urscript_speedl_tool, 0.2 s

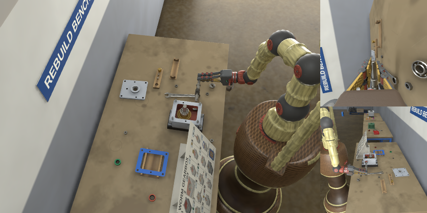R 192 1377 1056, -96 22 17, 22 97 -3, 14. Base. Camera 1465, -3 85 53, 100 4 0

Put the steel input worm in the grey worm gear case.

speedl(in_tool([-0.031, 0.004, -0.002, 0.00, 0.00, 0.00]), a=5)
rq_move(255)
set_base([0.000, 0.000, 0.00])
